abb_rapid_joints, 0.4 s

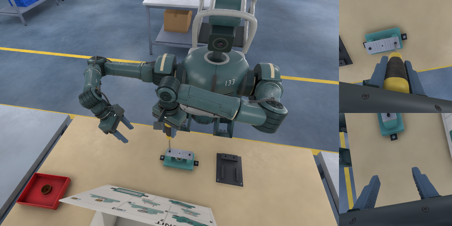R joints 98 94 -85 120 -57 87 119, 322 -320 144, 0 50 -86, 100 0 1, 60. L joints 109 -11 -79 80 -72 100 -111, 330 -143 208, 0 0 -100, -43 -90 0, 29. Torso joints 333. Base. Camera 758 -59 790, -66 -13 -74, -18 98 -1
T_ROB_R: MoveAbsJ [98.3,93.6,-84.8,119.8,-57.1,87.3,118.7], vmax, fine, tool0;
T_ROB_R: g_MoveTo 59.6;
T_ROB_L: MoveAbsJ [109.3,-10.7,-79.5,80.3,-72.0,99.5,-111.1], vmax, fine, tool0;
T_ROB_L: g_MoveTo 28.8;
Set_torso [332.7];
Set_base [0.0,0.0,0.0];

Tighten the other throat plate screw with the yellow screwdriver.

T_ROB_R: MoveAbsJ [98.4,93.6,-84.7,119.8,-57.0,87.4,118.8], vmax, fine, tool0;
T_ROB_L: MoveAbsJ [114.8,-9.8,-84.4,80.1,-65.9,95.0,-60.5], vmax, fine, tool0;
T_ROB_L: g_MoveTo 0.0;
